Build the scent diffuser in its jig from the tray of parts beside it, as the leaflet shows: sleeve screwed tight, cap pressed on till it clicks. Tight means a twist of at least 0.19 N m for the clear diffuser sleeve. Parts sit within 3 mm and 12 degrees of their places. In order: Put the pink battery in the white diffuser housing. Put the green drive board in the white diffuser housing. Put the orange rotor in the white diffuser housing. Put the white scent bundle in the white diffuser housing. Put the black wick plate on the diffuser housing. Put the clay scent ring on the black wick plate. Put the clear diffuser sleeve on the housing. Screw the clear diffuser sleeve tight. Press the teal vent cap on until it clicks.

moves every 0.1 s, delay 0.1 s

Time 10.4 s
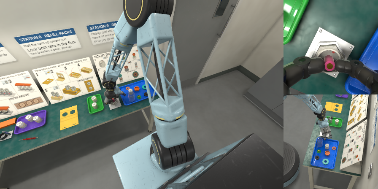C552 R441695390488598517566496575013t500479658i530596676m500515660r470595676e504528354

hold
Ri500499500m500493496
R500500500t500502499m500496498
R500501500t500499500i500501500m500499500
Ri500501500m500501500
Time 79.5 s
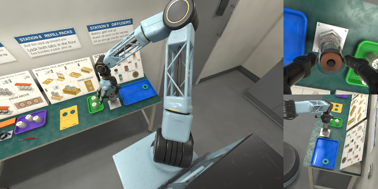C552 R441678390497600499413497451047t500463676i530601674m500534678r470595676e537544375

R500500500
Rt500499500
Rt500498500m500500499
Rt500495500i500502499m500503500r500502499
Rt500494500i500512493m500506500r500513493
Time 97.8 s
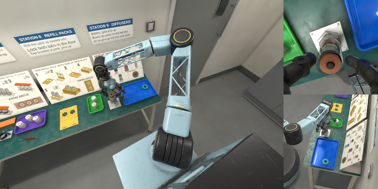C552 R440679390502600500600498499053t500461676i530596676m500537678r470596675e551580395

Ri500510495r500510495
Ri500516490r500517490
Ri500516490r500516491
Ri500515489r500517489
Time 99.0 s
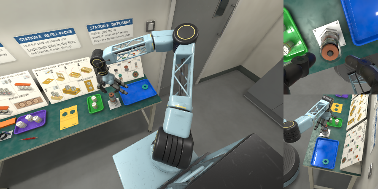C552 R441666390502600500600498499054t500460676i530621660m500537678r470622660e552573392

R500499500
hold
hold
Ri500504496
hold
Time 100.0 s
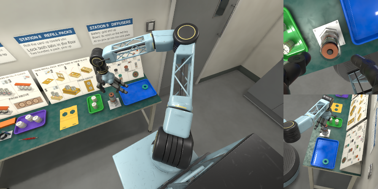C552 R441665390502600500600498499104t500437681i530622660m500564683r470622659e552574392

Rt500472495
Rt500484496
Rt500492497
hold
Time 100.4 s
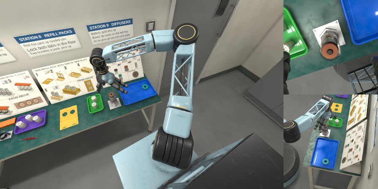C552 R440665390502600500600498499152t500409677i530622660m500590679r470622659e552574392

R501500501500499500500t500501499i500503497m500498499r500503497
R505497504500496500500t500505499m500495499
R513496509500492500500t500508500m500492500
R524498516500486500500t500510500m500491500
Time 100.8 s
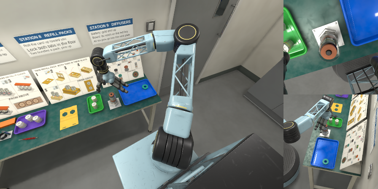C552 R442665391502600500600498503150t500412676i530621660m500585678r470621660e553574392

R534503523500480501500t500510500m500490500
R542508529500475501500t500509500m500489500e544521496
R546510532500472500500t500507500m500489500e546525495
R547511533500471500500t500506500m500489500
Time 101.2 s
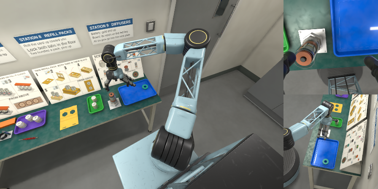C552 R456667401501600501594498533126t500423676i530621660m500573678r470621660e567579390

R547512533500471500500t500506500m500489500
R548512532500471500500t500507499m500489500
R547512533500471500500t500508499m500489500e537523488
R547511533501471500500t500508499m500489500e535523487
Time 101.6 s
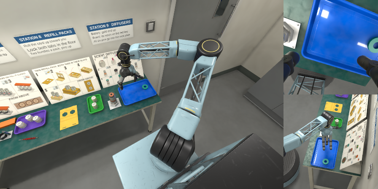C552 R478672416501600501569499572103t500432676i530621660m500558678r470621660e589591384

R547513533501471500500t500508500m500489499e533522486
R547515532501472499500t500509500m500488494e530520486
R544521530501473499500t500509500m500488489e526522488
R539530527501476499500t500510500m500494493e521525491
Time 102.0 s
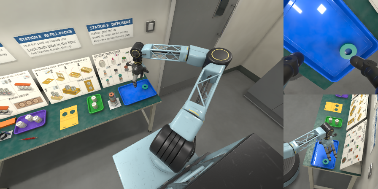C552 R495677428500600502539498592082t500439676i530621660m500544675r470621660e599598380

R532539522501480500500t500509500m500496493
R521545515501486500500t500509498
R512544509501492500500t500510493
R504535504t500511488e501519502
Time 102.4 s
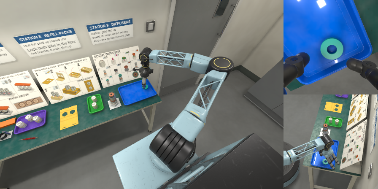C552 R507695436500600502514498599063t500452674i530621660m500538666r470621660e607611377

R501523500t500505498m500497499r500503497e500515502
R499511499t500498503m500500499r500504497
Rt500501497m500501500
Rt500503497i500503497m500498500r500503497
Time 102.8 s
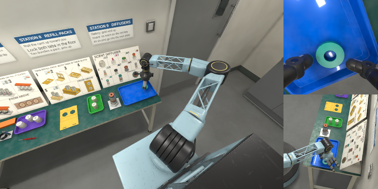C552 R508702436500600502513498599058t500456671i530621660m500537665r470623659e607616377

Rt500500497i500504496m500501500r500502498
R500501500t500501496i500504496r500501499
R500505500t500500497i500503497
R500509500
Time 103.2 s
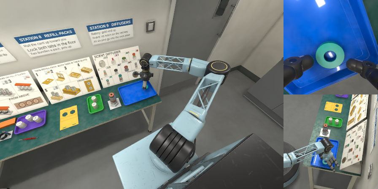C552 R508702436500600503513497599055t500459666i530620661m500538665r470624657e607616377

R500510500t500500499i500503497
R500508500t500500499i500503497
R499507500i500503497
R499506500t500502496i500507494m500497496
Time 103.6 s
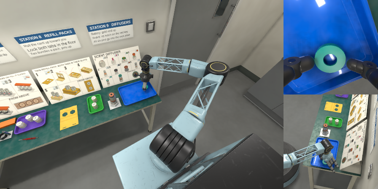C552 R508706436500600502513498599055t500460663i530617663m500538665r470625657e607618378

R500505500t500505495m500495495
Rm500495496
R500501499t500500502i500503497m500499501
Rt500501503i500498501m500496501r500496504
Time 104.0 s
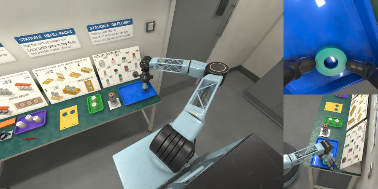C552 R508707436500600503513497599051t500462660i530624657m500536662r470625657e607618378

Rt500502503i500493506m500494500r500493506
Rt500503501i500493506r500493506
R499498499t500504498i500492506m500494497r500492506
R497491498i500492506r500492506
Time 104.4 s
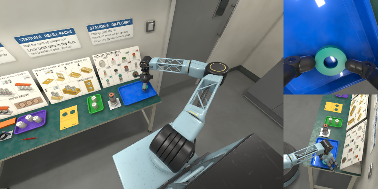C552 R508707436500600503513497599050t500462663i530618663m500535662r470618663e607618378

R492483494t500504497i500492506r500492506
R483477487t500503498i500492505m500496498r500492505e491488505
R473473481500501499500i500492505m500495498r500492505e487486508
R465473475i500493504r500494504e483486511
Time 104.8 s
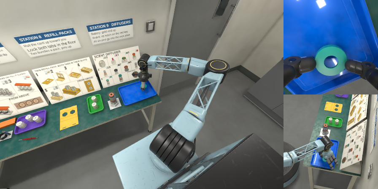C552 R501698431500600503514497599048t500463660i530607670m500534661r470607670e604613379

R462474472500501500500t500503499i500492504r500493504e480484512
R460476470e477484513
R460477471499501500500i500494503r500497501e474485514
R459477471499501500500i500494503r500497501e471487515
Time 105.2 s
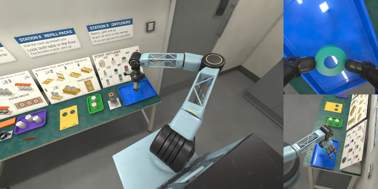C552 R485688420501600503515497599048t500463660i530599674m500534661r470600674e595606385

R459477470499501500500r500497501e469486515
R459477470500501500500i500497501r500495502e469485514
R459478470e468484513
R459478470499501500500e466486513
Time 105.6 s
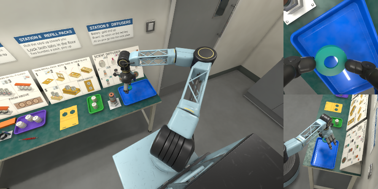C552 R470680409501600503517496598048t500463660i530594676m500534661r470597675e586601389

R460478470499502500500e464486512
R460478471e463485511
R461482471e463487510
R466489475e466490508
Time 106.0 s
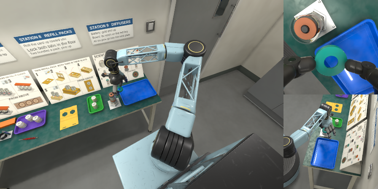C552 R452671396501600503519497598048t500463660i530594676m500534661r470595676e567594395

R473496481499501501500e473495506
R484504488e484503505
R492508494
R497507498500500500500
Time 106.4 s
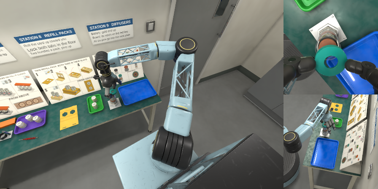C552 R444671390501600503520497598048t500463660i530594676m500534661r470595676e559592397

hold
hold
hold
R499503498506500507500
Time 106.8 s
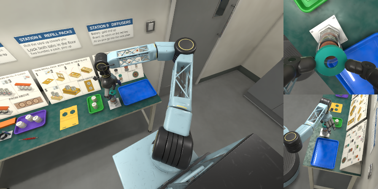C552 R443672390501600503520497598048t500463660i530594676m500534661r470595676e558593398

R497505497511500512500
R498505497509500512500
R496504499504500509500
R497504500501500505500
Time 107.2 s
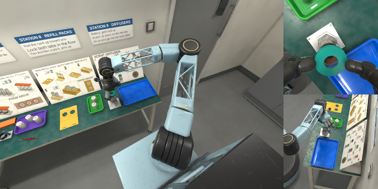C552 R442673390488598513521489597048t500463660i530594676m500534661r470595676e564594396

R499502500
R499502500
R498502501500500499500
R498501500500500496500
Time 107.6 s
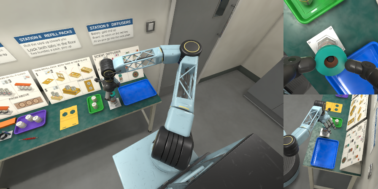C552 R441675390486598514521489597048t500463660i530594676m500534661r470595676e565596396

R498501500499500494500
R499502500499500494500e484496503
R500502500499500495500
R500500500499500496500
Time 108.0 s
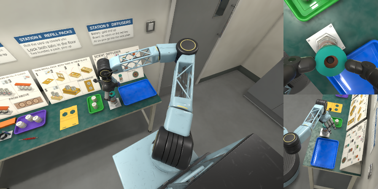C552 R441675390493599513520489597048t500463660i530594676m500534661r470595676e560594397

hold
hold
hold
R500503500t500505498i500501500m500492496
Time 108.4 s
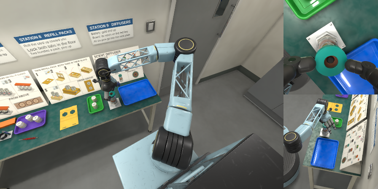C552 R441675390495599512520489597048t500463660i530594676m500534661r470595676e558593398

R500505500t500506498m500490496
R500506500
R500506500i500499500
R500508500
